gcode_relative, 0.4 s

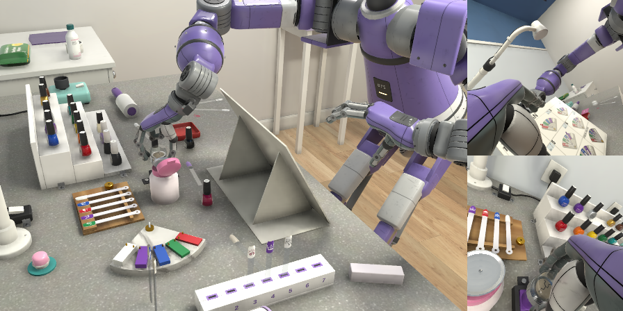R 620 -210 69, 1 1 -100, 69 -72 0, 48, tips 15 15 125, 24 78 125, 7 78 126, -10 41 60. L 385 192 209, 5 -68 -73, -22 70 -68, 96, tips 15 12 123, 21 -106 124, 4 -106 125, -13 -107 122. Base. Camera 1064 688 613, -53 -70 -48, -80 60 1

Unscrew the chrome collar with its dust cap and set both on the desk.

T1 G91 G1 X-0.5 Y-0.3 Z0.2 A0.3 B0.1 C-45.1 S47.1
T1 M100 (thumb) 0.0 2.4 0.0
T1 M100 (index) -0.5 -1.6 0.0
T1 M100 (middle) 0.0 -2.2 0.0
T1 M100 (ring) 0.0 -0.7 3.2
